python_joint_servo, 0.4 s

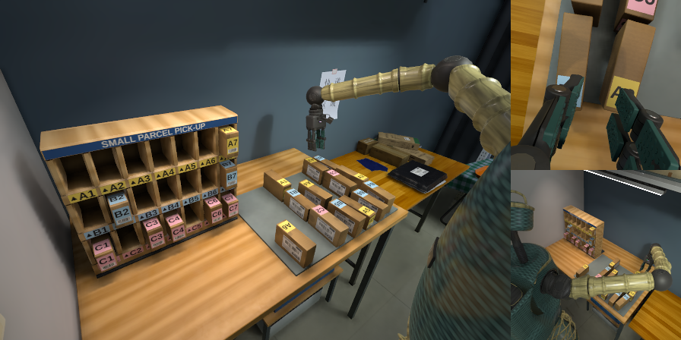R joints 119 66 42 84 -68 -83 -149, 692 -616 148, -23 9 -97, 38 93 -1, 38. Torso joints 706. Base. Camera 272 433 649, 51 -69 -51, -79 -61 4
arm.servo_j([2.072, 1.144, 0.736, 1.460, -1.186, -1.448, -2.594])
arm.gripper.move(0.038)
torso.move(0.706)
base.move(0.000, 0.000, 0.000)

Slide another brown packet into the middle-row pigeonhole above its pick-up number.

arm.servo_j([2.042, 1.116, 0.735, 1.381, -1.175, -1.467, -2.752])
arm.gripper.move(0.056)
